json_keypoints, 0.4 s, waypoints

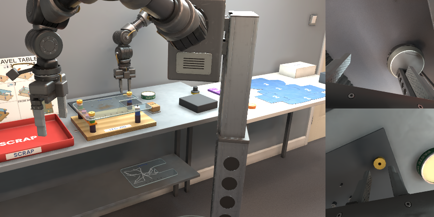R 440 -416 898, -1 0 -100, -86 -51 1, 34. L 396 493 1103, 0 0 -100, 0 -100 0, 110. Base. Camera -4 1234 1453, 13 -92 -36, -99 -15 2
{"right": {"points": [441.5, -416.1, 1018.3, 463.5, -401.8, 898.1, 417.3, -429.3, 898.5]}, "left": {"points": [396.2, 493.2, 1222.7, 396.1, 428.2, 1102.6, 396.2, 558.2, 1102.7]}, "base": [0.0, 0.0, 0.000]}

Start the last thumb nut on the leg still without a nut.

{"right": {"points": [444.0, -425.4, 1013.7, 465.7, -409.6, 893.7, 422.2, -441.2, 893.7]}, "left": {"points": [396.2, 493.7, 1222.3, 396.1, 428.7, 1102.3, 396.1, 558.7, 1102.3]}, "base": [-0.1, 0.0, 0.000]}
